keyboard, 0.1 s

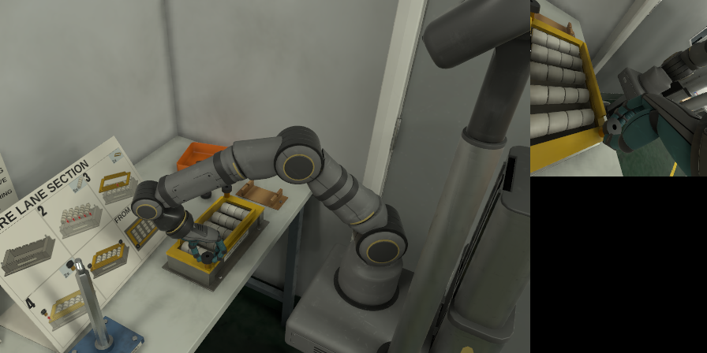R -114 731 700, 0 100 0, 99 0 14, 21, tips 13 22 104, 21 56 106, 5 55 104. Base. Camera 1582, 2 58 82, 100 -3 0

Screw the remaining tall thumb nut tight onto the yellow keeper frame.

> d1 q1 x15 thumb -2 -6 1 index 0 4 1 middle 0 2 1
